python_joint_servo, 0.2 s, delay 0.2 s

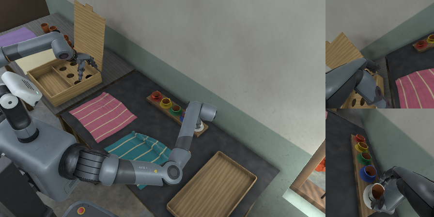R joints 33 55 -19 77 71 -64 -19, 668 -404 855, 0 0 -100, 89 45 0, 45, tips 17 16 123, 26 78 125, 6 77 125, -15 72 121. L joints 75 83 -59 105 -103 69 -136, 579 210 1037, 0 0 -100, -100 0 0, 96, tips 17 13 122, 29 -106 123, 6 -107 125, -18 -107 121. Torso joints 602. Base. Camera -239 -650 1945, 61 31 -73, 45 -89 0
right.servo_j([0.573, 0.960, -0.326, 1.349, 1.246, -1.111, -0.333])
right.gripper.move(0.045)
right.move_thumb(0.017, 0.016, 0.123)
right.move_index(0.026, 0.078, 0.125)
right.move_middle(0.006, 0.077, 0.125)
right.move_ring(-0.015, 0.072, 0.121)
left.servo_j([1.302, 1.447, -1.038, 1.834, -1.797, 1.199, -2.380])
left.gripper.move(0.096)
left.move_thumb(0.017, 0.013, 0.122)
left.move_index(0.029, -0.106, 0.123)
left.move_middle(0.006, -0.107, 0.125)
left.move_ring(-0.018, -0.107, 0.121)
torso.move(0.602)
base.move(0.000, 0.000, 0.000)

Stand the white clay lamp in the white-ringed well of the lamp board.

right.servo_j([0.566, 0.948, -0.332, 1.333, 1.241, -1.094, -0.346])
right.gripper.move(0.030)
right.move_thumb(0.018, 0.026, 0.122)
right.move_index(0.025, 0.072, 0.123)
right.move_middle(0.006, 0.073, 0.124)
right.move_ring(-0.015, 0.071, 0.121)
left.servo_j([1.302, 1.446, -1.038, 1.833, -1.797, 1.199, -2.381])
